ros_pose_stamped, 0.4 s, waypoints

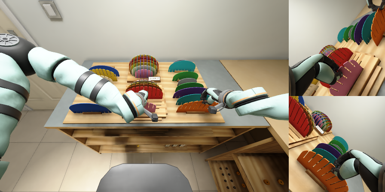R 420 -279 968, 12 0 -99, 99 0 12, 0, tips 15 38 102, 19 47 104, 5 47 103. L 414 1 961, 15 -4 -99, -96 23 -16, 0, tips 15 -37 101, 17 -47 104, 4 -44 102. Base. Head 0 45. Camera 136 -2 1369, 62 0 -78, 0 -100 0
right_pose: {position: {x: 0.4201, y: -0.2788, z: 0.9682}, orientation: {x: 0.704, y: 0.708, z: 0.044, w: 0.041}}
right_gripper: {position: 0.0000}
right_thumb: {thumb_x: 0.0150, thumb_y: 0.0377, thumb_z: 0.1016}
right_index: {index_x: 0.0190, index_y: 0.0468, index_z: 0.1037}
right_middle: {middle_x: 0.0047, middle_y: 0.0470, middle_z: 0.1028}
left_pose: {position: {x: 0.4139, y: 0.0010, z: 0.9614}, orientation: {x: -0.617, y: 0.783, z: -0.063, w: 0.049}}
left_gripper: {position: 0.0000}
left_thumb: {thumb_x: 0.0151, thumb_y: -0.0367, thumb_z: 0.1014}
left_index: {index_x: 0.0174, index_y: -0.0466, index_z: 0.1035}
left_middle: {middle_x: 0.0043, middle_y: -0.0442, middle_z: 0.1016}
base: {forward: 0.0000, left: 0.0000, turn_left: 0.000}
head: {pan: 0.001, tilt: 0.777}

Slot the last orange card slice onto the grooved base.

right_pose: {position: {x: 0.4200, y: -0.2788, z: 0.9683}, orientation: {x: 0.704, y: 0.707, z: 0.044, w: 0.041}}
right_thumb: {thumb_x: 0.0167, thumb_y: 0.0522, thumb_z: 0.0939}
right_index: {index_x: 0.0178, index_y: 0.0393, index_z: 0.1007}
right_middle: {middle_x: 0.0044, middle_y: 0.0396, middle_z: 0.0992}
left_pose: {position: {x: 0.4159, y: 0.0005, z: 0.9564}, orientation: {x: -0.618, y: 0.782, z: -0.064, w: 0.049}}
left_thumb: {thumb_x: 0.0163, thumb_y: -0.0501, thumb_z: 0.0950}
left_index: {index_x: 0.0173, index_y: -0.0390, index_z: 0.1005}
left_middle: {middle_x: 0.0042, middle_y: -0.0385, middle_z: 0.0984}
base: {forward: 0.0001, left: 0.0000, turn_left: 0.000}
head: {pan: -0.001, tilt: 0.776}
